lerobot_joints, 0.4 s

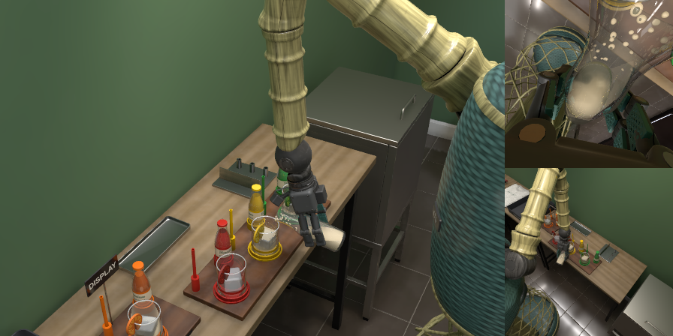R joints 130 4 -6 136 14 -11 -14, 410 -268 942, -29 4 -96, -13 -99 -1, 57. Torso joints 792. Base. Camera 463 911 1946, 8 -82 -57, -100 -9 0
{"j1.pos": 129.8, "j2.pos": 3.8, "j3.pos": -6.2, "j4.pos": 135.6, "j5.pos": 14.1, "j6.pos": -11.5, "j7.pos": -13.9, "grip.pos": 51, "t1.pos": 792.0, "forward.pos": 0.0, "left.pos": 0.0, "turn_left.pos": 0.0}

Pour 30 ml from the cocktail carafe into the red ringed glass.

{"j1.pos": 129.9, "j2.pos": 3.7, "j3.pos": -6.2, "j4.pos": 135.7, "j5.pos": 14.1, "j6.pos": -11.6, "j7.pos": -13.9, "grip.pos": 42, "t1.pos": 792.1, "forward.pos": 0.0, "left.pos": 0.0, "turn_left.pos": 0.0}
